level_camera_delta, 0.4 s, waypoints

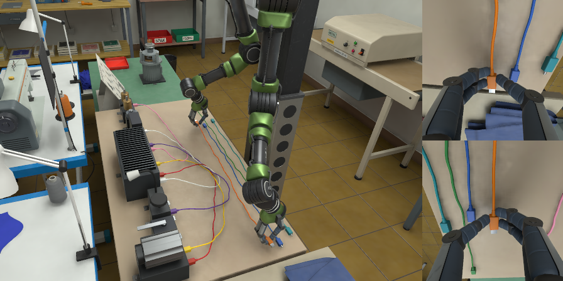R -34 925 1472, -6 100 6, -88 -3 -47, 9, tips 0 -12 145, 12 12 146, -12 15 147. L 238 926 730, 0 100 -9, 94 3 34, 9, tips 0 13 145, 12 -12 146, -12 -14 147. Base. Camera 1768, 2 58 82, 100 -4 0

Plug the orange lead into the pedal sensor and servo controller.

R496497493500496500491t500517491i500486494m500485494 L493497501500505500491t500483492i500514495m500516494 B500500500
